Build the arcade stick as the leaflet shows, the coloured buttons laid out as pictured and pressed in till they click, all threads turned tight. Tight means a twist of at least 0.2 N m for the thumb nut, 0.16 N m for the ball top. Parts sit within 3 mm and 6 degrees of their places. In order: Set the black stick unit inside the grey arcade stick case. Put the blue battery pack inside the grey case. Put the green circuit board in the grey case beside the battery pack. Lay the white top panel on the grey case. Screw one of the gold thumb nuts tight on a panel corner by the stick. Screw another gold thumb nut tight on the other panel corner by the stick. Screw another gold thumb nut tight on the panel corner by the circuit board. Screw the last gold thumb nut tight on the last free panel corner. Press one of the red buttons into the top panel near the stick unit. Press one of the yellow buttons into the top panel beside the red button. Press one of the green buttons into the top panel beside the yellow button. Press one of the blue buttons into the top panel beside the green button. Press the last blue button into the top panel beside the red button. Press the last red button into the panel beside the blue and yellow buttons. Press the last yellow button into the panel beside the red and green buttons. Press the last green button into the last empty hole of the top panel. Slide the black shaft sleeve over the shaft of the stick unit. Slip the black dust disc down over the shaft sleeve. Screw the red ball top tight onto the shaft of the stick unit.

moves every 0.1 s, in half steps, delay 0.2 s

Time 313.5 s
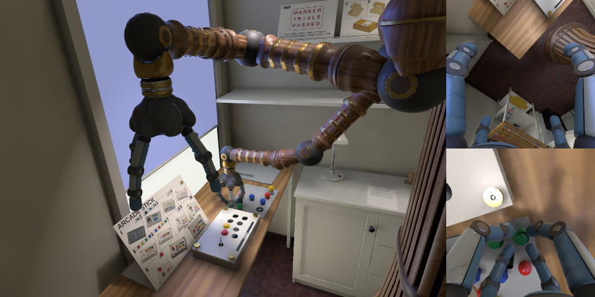C523 R497705549500600500499500600036t500472679i528500679m500528679r472500679e582613491 L467567375500600500547500589195t500610679i610500679m500390679r390500679e523507463

Rt500504500m500495500r506500500
Rt500504500i495500500m500495500r506500500
Rt500504500i495500500m500495500r506500500
Rt500504501i499500500m500497500r501500500
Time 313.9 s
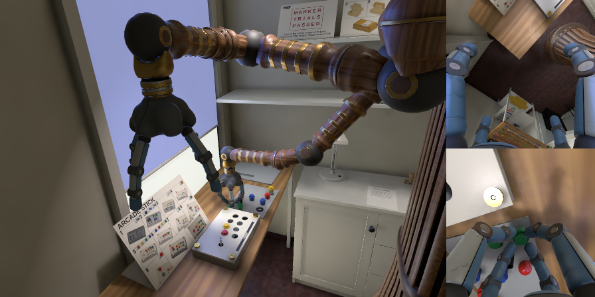C523 R497705549500600500499500600028t500475679i524500679m500523679r477500679e582613491 L467567375500600500547500589195t500610679i610500679m500390679r390500679e523507463

Rt500505500m500500499
Rt500501499i495500498m500495498r506500497
Rt500504497i490500496m500490495r512500495
hold
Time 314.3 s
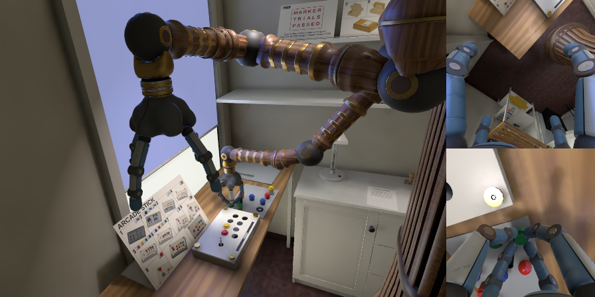C523 R497705549500600500499500600023t500479680i523500679m500522679r478500680e582613491 L467567375500600500547500589195t500610679i610500679m500390679r390500679e523507463

Rt500504497r508501496
Rt500506497i492501496m500491496r507501497
Ri491501496m500489495r509501496
Rt500507497i490501495m500488494r510501495
Rt500507496i489500494
R503498501
R503480501
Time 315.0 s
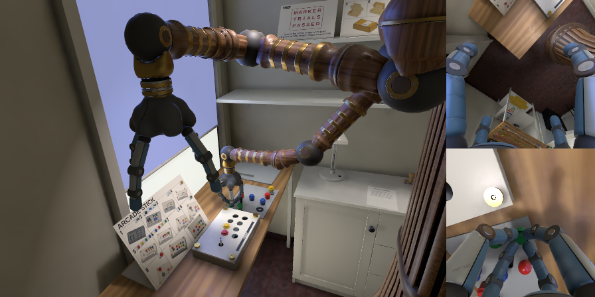C523 R497705549500600500499500600019t500480678i519500678m500519678r482499679e582613491 L467567375500600500547500589195t500610679i610500679m500390679r390500679e523507463

R503458498t500506497i491500495m500491495r509501496
R503434486500498500500t500505498i493501497m500492497r507501497
R501420470500494500500t500506497i491501496m500491496r508501496e495496472
R499426445500490500500i490501495m500490495r510501495
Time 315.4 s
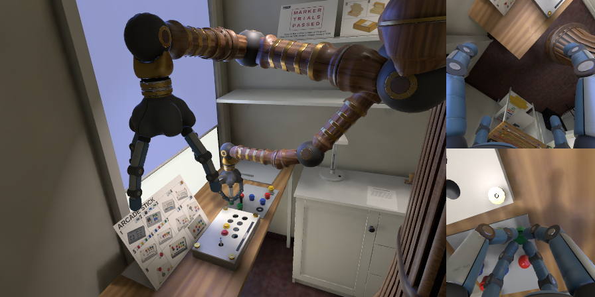C523 R497699549500600500498500600020t500480678i520499678m500519679r481499679e583614490 L467567375500600500547500589195t500610679i610500679m500390679r390500679e523507463

R498446419501486497500t500507496i488500494m500488493r512501494
R499470402501484497500
R496488394499482498500
R496498391499480498500
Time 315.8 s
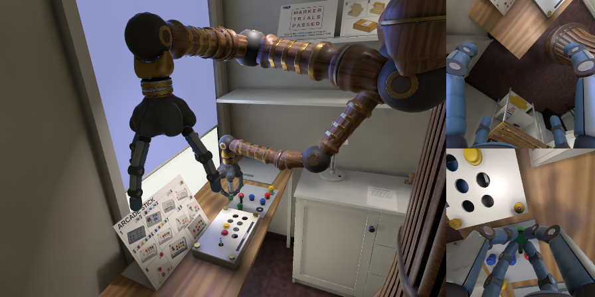C523 R496685535499600501490499599019t500480678i520500679m500519679r481500679e586616482 L467567375500600500546500589195t500610679i610500679m500390679r390500679e523507463

R498502393499480498500
R500516408497484499500
R499528428497488499500
R501536458498492501500
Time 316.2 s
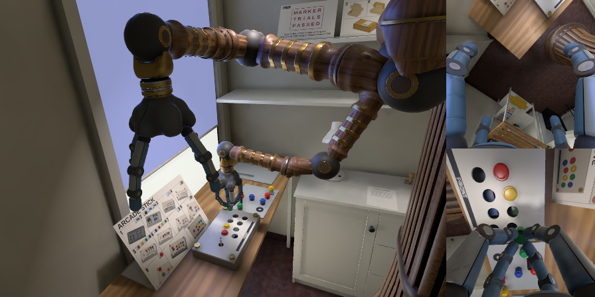C523 R495685512500600501476499597019t500480678i520499679m500519679r481500679e592619473 L467567375500600500547500589195t500610679i610500679m500390679r390500679e523507463

R503536486
R504522499
hold
R504498502500500500500
